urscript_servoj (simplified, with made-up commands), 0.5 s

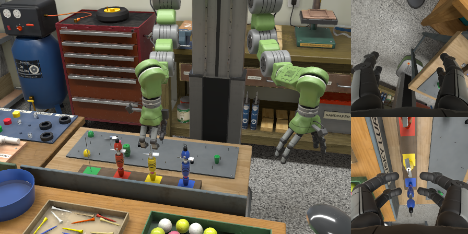R joints -9 27 32 54 121 147 -49, 613 -111 181, 1 0 -100, -100 2 -1, 38, tips 19 -27 131, 18 27 131, -18 24 131, -18 -24 131. L joints 20 5 63 40 127 138 -130, 538 366 162, 0 0 -100, 53 -85 -1, 126, tips 18 74 147, 18 -74 147, -18 -74 147, -18 74 147. Torso joints 825. Base. Camera 1589 222 871, -84 -22 -50, -24 97 -2
right: servoj([-0.1609, 0.4764, 0.5528, 0.9398, 2.1039, 2.5670, -0.8535])
right: rq_move(178)
right: set_thumb([0.019, -0.027, 0.131])
right: set_index([0.018, 0.027, 0.131])
right: set_middle([-0.018, 0.024, 0.131])
right: set_ring([-0.018, -0.024, 0.131])
left: servoj([0.3509, 0.0826, 1.0988, 0.7004, 2.2234, 2.4042, -2.2752])
left: rq_move(0)
left: set_thumb([0.018, 0.074, 0.147])
left: set_index([0.018, -0.074, 0.147])
left: set_middle([-0.018, -0.074, 0.147])
left: set_ring([-0.018, 0.074, 0.147])
set_torso([0.825])
set_base([0.000, 0.000, 0.0000])

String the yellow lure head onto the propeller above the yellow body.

right: servoj([-0.0640, 0.2480, 1.0605, 0.7613, 1.8241, 2.8910, -0.8687])
right: rq_move(170)
right: set_thumb([0.019, -0.029, 0.131])
right: set_index([0.018, 0.029, 0.130])
right: set_middle([-0.018, 0.029, 0.131])
right: set_ring([-0.018, -0.029, 0.131])
left: servoj([0.3502, 0.0817, 1.0999, 0.7009, 2.2226, 2.4048, -2.2752])
